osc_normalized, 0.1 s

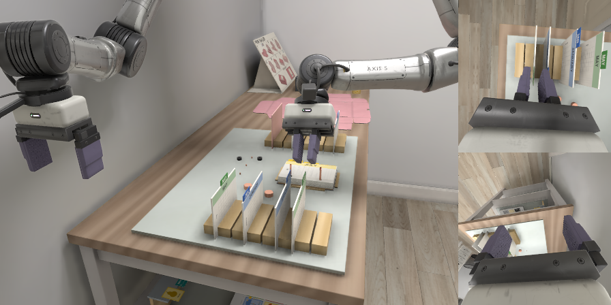R 580 -222 1005, 0 0 -100, 0 -100 0, 94. L 306 107 931, 63 0 -78, -9 -99 -8, 18. Base. Camera 949 199 1224, -85 -34 -40, -34 94 -6

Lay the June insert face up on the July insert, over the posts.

[0.000, 0.000, 0.000, 0.000, 0.000, 0.000, -1.00, 0.004, -0.006, -0.005, -0.026, 0.028, 0.043, 0.63, 0.000, 0.000, 0.000]
